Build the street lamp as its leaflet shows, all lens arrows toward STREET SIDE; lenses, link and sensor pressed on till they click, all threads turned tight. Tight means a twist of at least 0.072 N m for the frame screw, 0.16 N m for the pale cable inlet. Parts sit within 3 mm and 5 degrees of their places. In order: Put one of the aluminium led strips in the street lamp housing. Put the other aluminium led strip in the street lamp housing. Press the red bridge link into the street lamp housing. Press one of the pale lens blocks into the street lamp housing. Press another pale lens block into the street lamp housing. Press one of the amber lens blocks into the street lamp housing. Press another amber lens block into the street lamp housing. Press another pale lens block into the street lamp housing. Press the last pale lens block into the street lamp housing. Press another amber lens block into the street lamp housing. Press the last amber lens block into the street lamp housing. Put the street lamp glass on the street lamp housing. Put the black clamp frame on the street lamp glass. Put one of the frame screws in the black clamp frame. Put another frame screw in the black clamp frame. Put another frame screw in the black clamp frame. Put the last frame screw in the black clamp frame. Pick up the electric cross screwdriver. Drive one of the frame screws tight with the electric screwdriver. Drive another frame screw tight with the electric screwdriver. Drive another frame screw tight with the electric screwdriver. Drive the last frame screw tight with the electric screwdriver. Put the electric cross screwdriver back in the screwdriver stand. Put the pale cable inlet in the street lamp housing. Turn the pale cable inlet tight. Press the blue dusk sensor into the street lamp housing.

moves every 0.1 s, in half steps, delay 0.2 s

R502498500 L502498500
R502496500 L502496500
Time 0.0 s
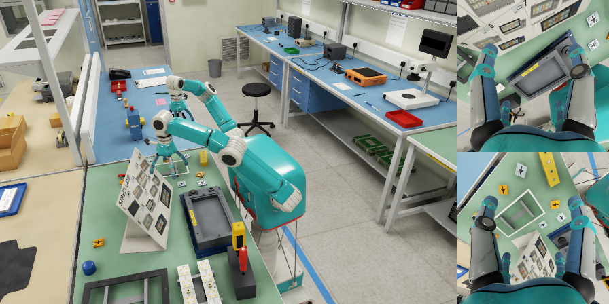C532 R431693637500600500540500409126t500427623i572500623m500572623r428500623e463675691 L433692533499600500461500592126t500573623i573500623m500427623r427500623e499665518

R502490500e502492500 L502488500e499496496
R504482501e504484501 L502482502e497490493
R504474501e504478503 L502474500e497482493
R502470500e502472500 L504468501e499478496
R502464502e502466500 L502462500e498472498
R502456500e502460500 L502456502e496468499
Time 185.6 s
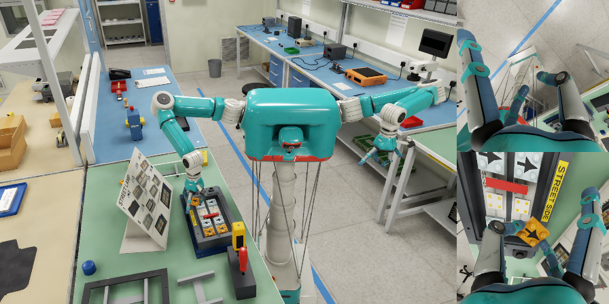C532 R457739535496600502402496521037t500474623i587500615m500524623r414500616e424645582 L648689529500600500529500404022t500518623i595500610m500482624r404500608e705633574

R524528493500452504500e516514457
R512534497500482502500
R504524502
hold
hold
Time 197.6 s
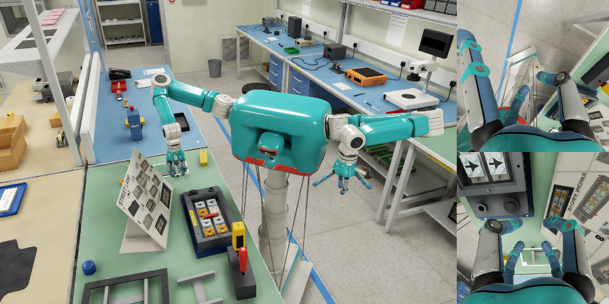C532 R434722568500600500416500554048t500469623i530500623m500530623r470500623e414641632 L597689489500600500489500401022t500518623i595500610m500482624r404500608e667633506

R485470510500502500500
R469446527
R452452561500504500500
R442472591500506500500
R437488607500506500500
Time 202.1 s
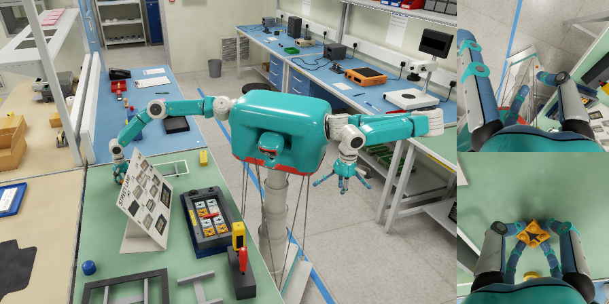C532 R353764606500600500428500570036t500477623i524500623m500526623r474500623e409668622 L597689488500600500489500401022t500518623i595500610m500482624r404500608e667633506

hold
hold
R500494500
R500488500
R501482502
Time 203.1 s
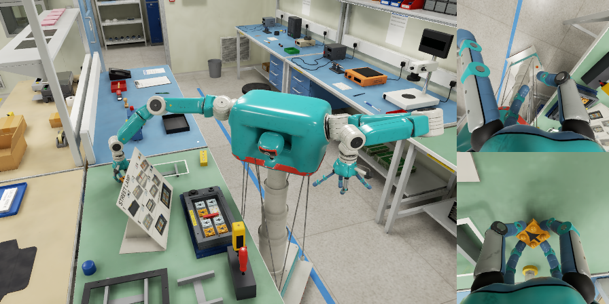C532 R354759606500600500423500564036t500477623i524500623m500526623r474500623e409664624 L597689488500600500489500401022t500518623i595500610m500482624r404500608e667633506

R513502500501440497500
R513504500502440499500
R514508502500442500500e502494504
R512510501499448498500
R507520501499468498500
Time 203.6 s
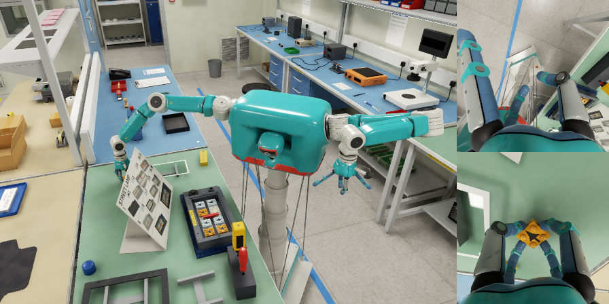C532 R357759606500600500402500518036t500477623i524500623m500526623r474500623e410661627 L597689488500600500489500401022t500518623i595500610m500482624r404500608e667633506

R505528502500488500500
R503518501
hold
hold
R500500500t500502499i497500499m500497499r502500499
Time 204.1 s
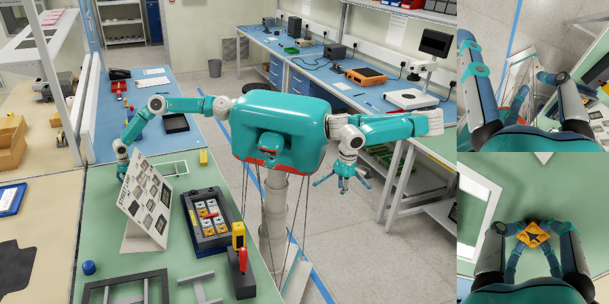C532 R358764606500600500400500498036t500477623i524500623m500526623r474500623e410664626 L597689488500600500489500401022t500518623i595500610m500482624r404500608e667633506

Rt500499500i499500500m500499500r500500501
Rt500498500i502500500m500502500r499500500
Rt500497500i503500500m500503500r497500500
Rt500496500i505500500m500504500r496500500
Rt500494500i506500500m500504500r495500500
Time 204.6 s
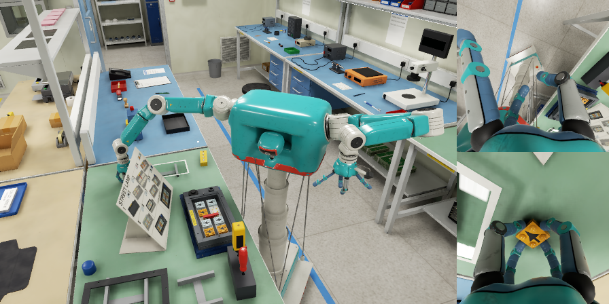C532 R358764606500600500400500498039t500475623i525500623m500527623r473500623e410664626 L597689488500600500489500401022t500518623i595500610m500482624r404500608e667633506

Rt500494500i507500500r497500500
Rt500494500i506500500r497500500
Ri505500500
Ri504500501r499500500
Rm500499500r501500500
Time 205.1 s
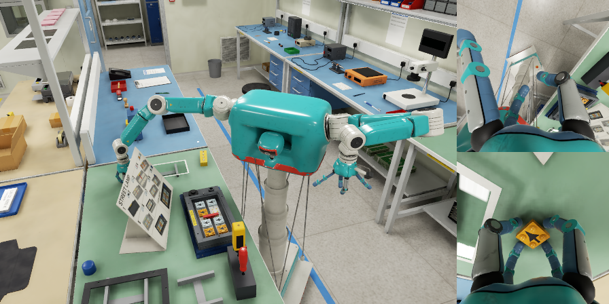C532 R358764606500600500400500498049t500469623i530500623m500531623r469500623e410664626 L597689488500600500489500401022t500518623i595500610m500482624r404500608e667633506

Rt500506499i492500499m500492498r509500498
Rt500512497i484500496m500484495r517500495
Rt500515495i479500493m500480493r520500492
Rt500498501i504500501m500506502r495500501
Rt500495502i507500502m500509503r492500502
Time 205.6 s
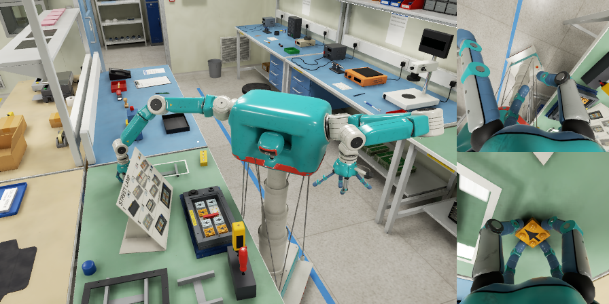C532 R358764606500600500400500498037t500473622i525500622m500523621r476500621e410664626 L597689488500600500489500401022t500518623i595500610m500482624r404500608e667633506

R501492502t500494502i508500502m500510503r490500503
R500486500t500495501m500506501r494500501
R500478500t500499500i502500500m500502500r499500500
R500470500i499500500m500499500
R501458502
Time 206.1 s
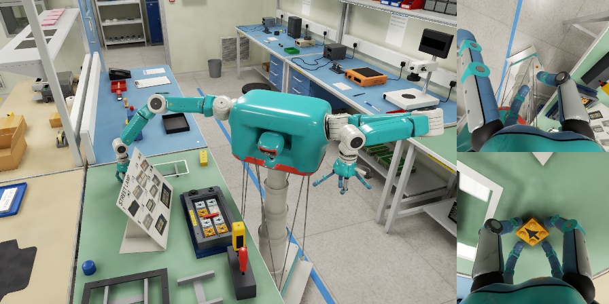C532 R358763606500600500400500498051t500468624i532500624m500532624r468500623e410663627 L597689488500600500489500401022t500518623i595500610m500482624r404500608e667633506

R501442502t500501500m500499500r501500500
R501424502
R500406500
R500392500
R500388500
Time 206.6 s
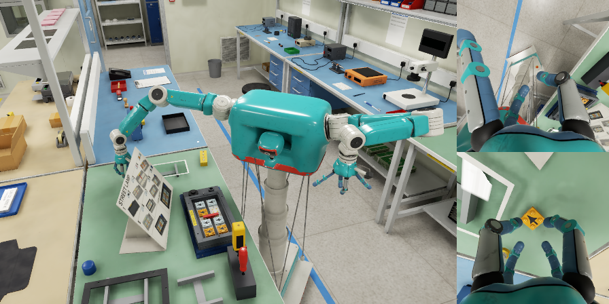C532 R358748606500600500400500498049t500469623i531500623m500531624r469500623e411655632 L597689488500600500489500401022t500518623i595500610m500482624r404500608e667633506

R502390499
R502390499
R500398500
R500414500
R501442502
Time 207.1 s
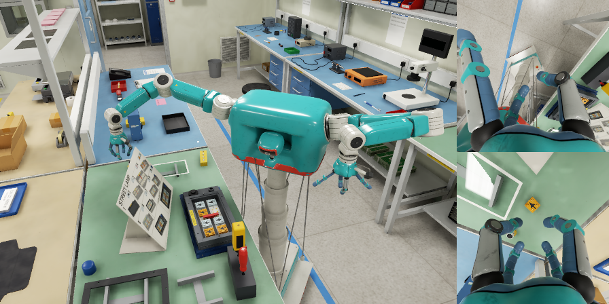C532 R358718606500600500400500498049t500469623i531500623m500531624r469500623e417644642 L597689488500600500489500401022t500518623i595500610m500482624r404500608e667633506

R500472500
hold
R500498500
hold
Rt500498500i503500501m500502500r497500501
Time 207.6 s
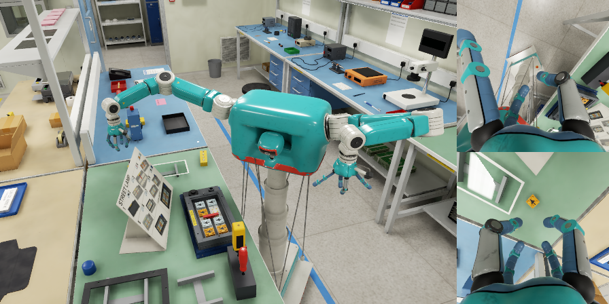C532 R358708606500600500400500498049t500469623i531500623m500531624r469500623e418642645 L597689488500600500489500401022t500518623i595500610m500482624r404500608e667633506

R501498502500502500500t500488503i514500502m500512503r486500502
Rt500475504i540500500m500525503r456500498
Rt500467501i551500492m500536500r445500490
Rt500470497i547500486r454500487
Ri532500484m500520496r472500486
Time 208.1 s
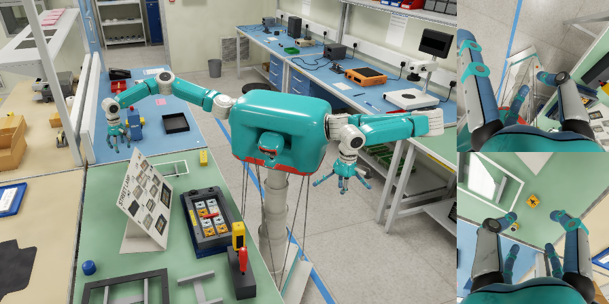C532 R358708606500600500400500499080t500453627i553500627m500546627r445500626e418642645 L597689488500600500489500401022t500518623i595500610m500482624r404500608e667633506

Rt500490497m500510497r486500491
Ri509500493r492500494
Rr495500496
R500504500500514500500t500511500m500492500
R498514501500542500500t500513500m500488500
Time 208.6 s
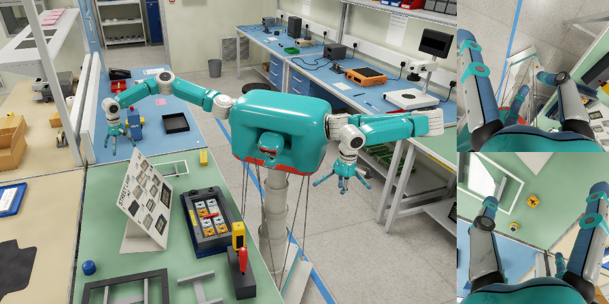C532 R358709606500600500400500499126t500428623i594500611m500572623r406500610e418642645 L597689488500600500489500401022t500518623i595500610m500482624r404500608e667633506

R496522502500564500500t500512500
R498524501500570500500t500508499m500490499
R500526500499570503500t500506500m500490500
R501526502499570503500t500505500m500489500
R501526502500570500500t500505500m500488500
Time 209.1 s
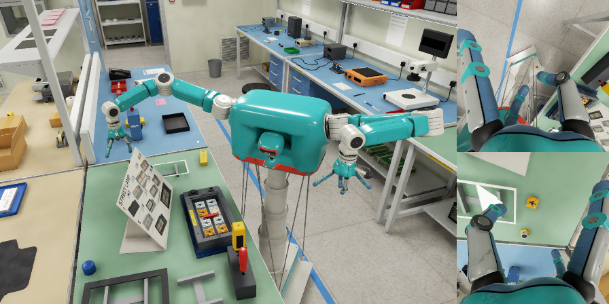C532 R358714606500600500410500544102t500442623i596500609m500558623r405500609e417643643 L597689488500600500489500401022t500518623i595500610m500482624r404500608e667633506

R501526502500570500500t500506500m500489500
R501526502500570500500t500507500m500489500
R501526502498570501500t500508500m500488500
R500526500499570503500t500508500m500488500e496500488
R500526500501570502500t500507500m500493500
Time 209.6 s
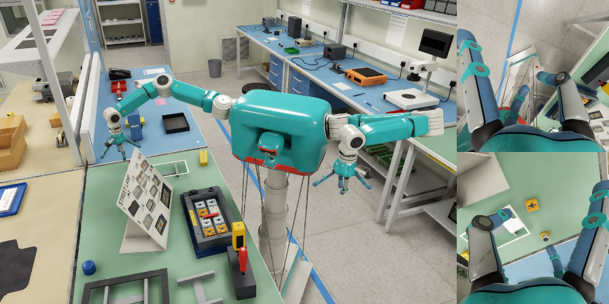C532 R358721606501600500455500589078t500451623i596500609m500542623r405500609e416645642 L597689488500600500489500401022t500518623i595500610m500482624r404500608e667633506

R499524498500568500500t500509500m500494500
R502528504500570500500t500512500
R502528504499570503500t500502500m500495499
R501526502499570503500t500506499i498500502m500488497r501500501
R502526499500570500500t500502500i501500500m500498500r499500499
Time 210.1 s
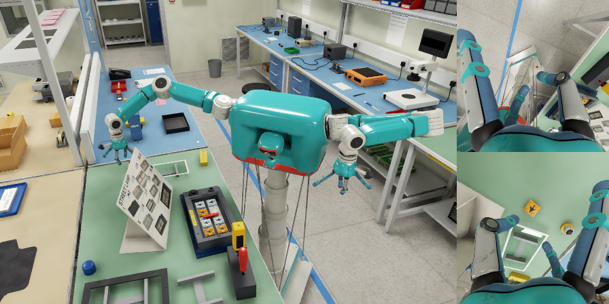C532 R358729606500600500518500598054t500465623i596500609m500532623r405500609e415646639 L597689488500600500489500401022t500518623i595500610m500482624r404500608e667633506

R500526500500570500500t500508498i499500501m500493498r501500500
R500526500500570500500t500503500i501500499m500505501r499500499
R501524502499568503500r498500498
R501526502499570503500t500499501i503500497
R501526502500570500500
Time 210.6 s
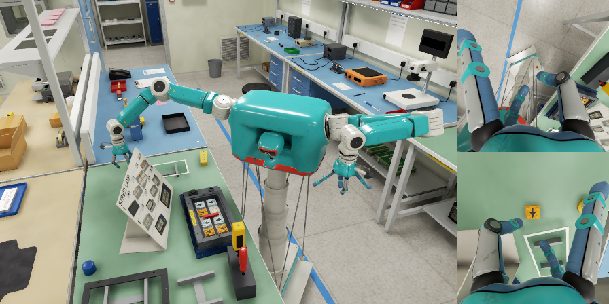C532 R358736606501600500570500572041t500470622i594500610m500525622r407500611e414648636 L597689488500600500489500401022t500518623i595500610m500482624r404500608e667633506

R501526502500570500500r497500497e492508479
R500526500500570500500i502500498
R500532500499556503500
R501546502501528502500r497500497
R501542502500508500500
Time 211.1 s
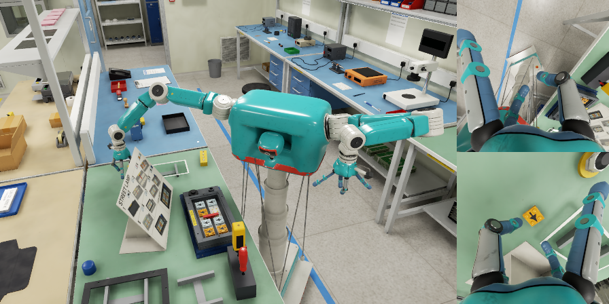C532 R358745606500600500600500510047t500469623i594500611m500530623r406500610e412650632 L597689488500600500489500401022t500518623i595500610m500482624r404500608e667633506

R500520500i502500498
hold
hold
Ri502500498
hold
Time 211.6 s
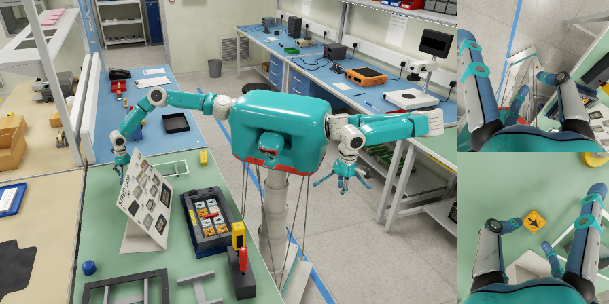C532 R358752606500600500600500502047t500469623i593500612m500530623r406500610e411655629 L597689488500600500489500401022t500518623i595500610m500482624r404500608e667633506

hold
R500498500i504500496
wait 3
R504524500
R507550501500502500500
R505556502
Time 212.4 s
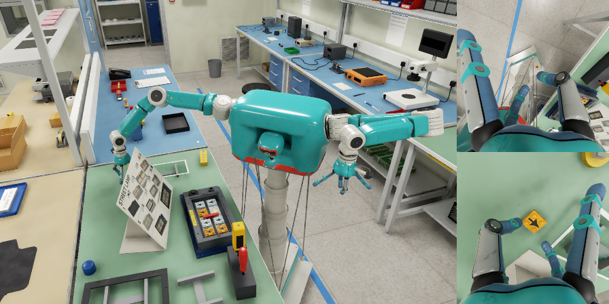C532 R358752606500600500600500502047t500469623i592500612m500530623r406500610e411655629 L597689488500600500489500401022t500518623i595500610m500482624r404500608e667633506

R503544501
R502524499
R501506502
hold
Rt500504500m500496500r498500498
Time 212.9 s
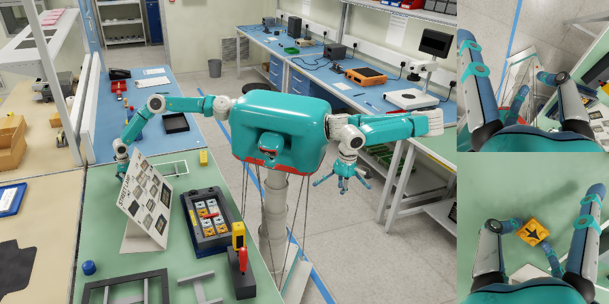C532 R359763606500600500600500501047t500469623i592500612m500530623r406500610e410662625 L597689488500600500489500401022t500518623i595500610m500482624r404500608e667633506

Rt500506500m500495500
Rt500504499i503500498m500495499r499500499
Rt500503500i504500496m500498500r498500498
Rt500505500m500496500
Rt500504500
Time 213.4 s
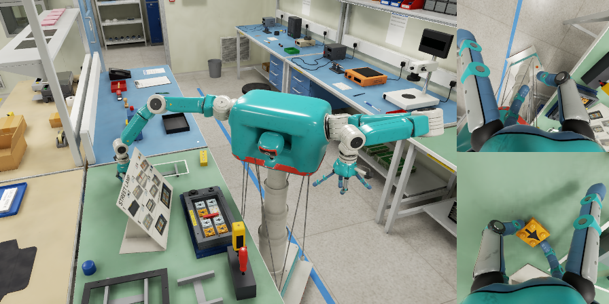C532 R359763606500600500600500501039t500474623i592500612m500526623r406500611e410662625 L597689488500600500489500401022t500518623i595500610m500482624r404500608e667633506

Rt500501499m500498499
Rt500502499i498500502m500495498r499500499
Rr501500500
Rt500504499i497500503m500494499r501500501
Ri495500504
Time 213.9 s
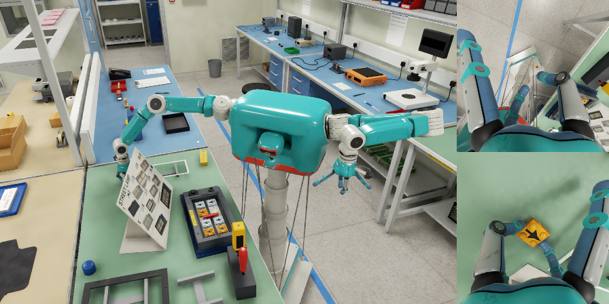C532 R359763606500600500600500501038t500475623i596500608m500526623r407500611e410662625 L597689488500600500489500401022t500518623i595500610m500482624r404500608e667633506

Ri495500504r499500499
Rt500504499i495500504m500494498
Ri496500503
Rr502500501
Rr503500502
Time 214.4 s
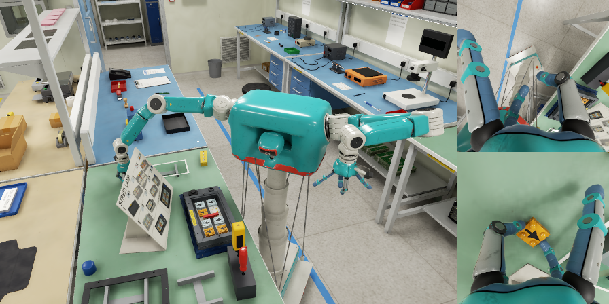C532 R359763606500600500600500501037t500475623i590500614m500525623r409500613e410662625 L597689488500600500489500401022t500518623i595500610m500482624r404500608e667633506

R500498500r504500503
hold
R500494500
R501490502
R501482502
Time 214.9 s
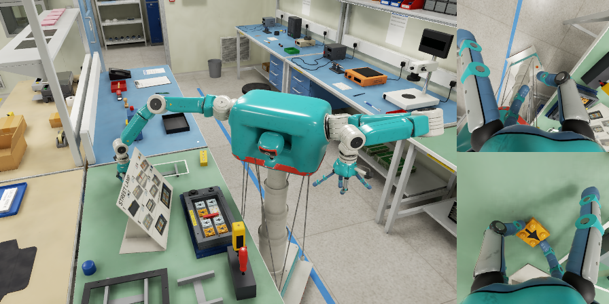C532 R359763606500600500600500501036t500475623i587500616m500525623r412500615e410662625 L597689488500600500489500401022t500518623i595500610m500482624r404500608e667633506

R503472501
R502452499
R501430502
R504404504
R508388512
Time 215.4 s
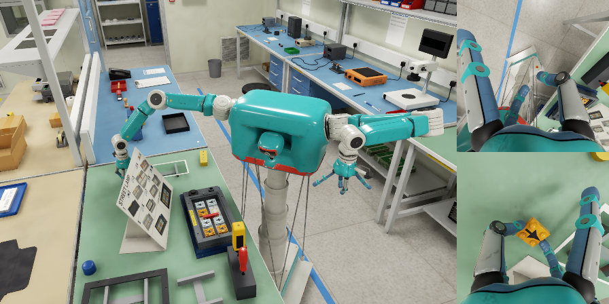C532 R359755606500600500600500501036t500475623i587500616m500525623r413500616e410658628 L597689488500600500489500401022t500518623i595500610m500482624r404500608e667633506

R518382522
R525384532
R528386539499502498500
R528388539
R530388539
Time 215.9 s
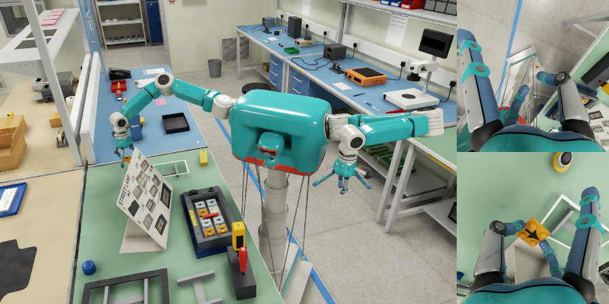C532 R363726611499600500600501502036t500475623i587500616m500525623r413500616e418644645 L597689488500600500489500401022t500518623i595500610m500482624r404500608e667633506

R531388536
R533390535
R540394527499494498500
R559424498500470500500
R576460465500442500500e522508527
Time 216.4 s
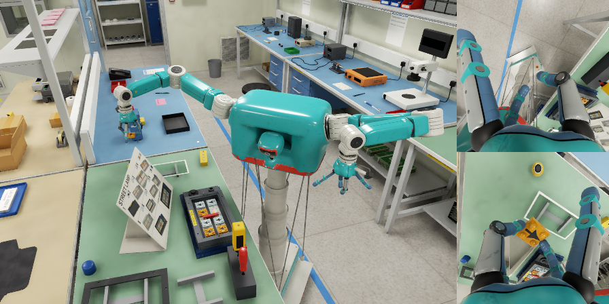C532 R370699621500600500600500501036t500475623i587500616m500525623r413500616e429641663 L597689489500600500489500401022t500518623i595500610m500482624r404500608e667633506

R583496437500428500500e510512515
R583522423498424501500e499510503
R583534419497424499500
R584536418497426499500
R584534418497426499500
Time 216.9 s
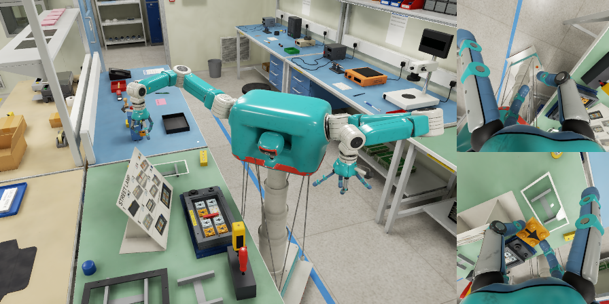C532 R392692609498600499583502555036t500475623i587500616m500525623r413500616e434643668 L597689488500600500489500401022t500518623i595500610m500482624r404500608e667633506

R584534421497426499500
R584534421497424499500
R584534418497424499500
R584534418496426497500
R583534419496426497500
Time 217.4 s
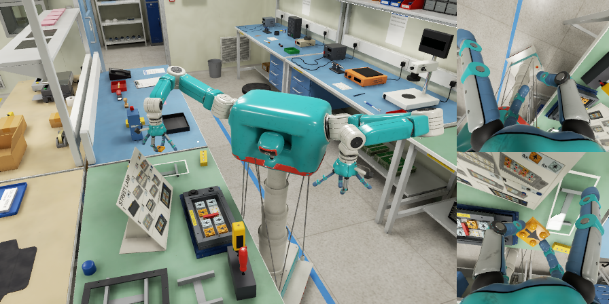C532 R414702587500600497528503596036t500475623i587500616m500525623r413500616e428641661 L597689489500600500489500401022t500518623i595500610m500482624r404500608e667633506

R584534421497424499500
R587534423497424499500
R588534425496426497500e469496384
R588534425498426496500
R591532426496426497500
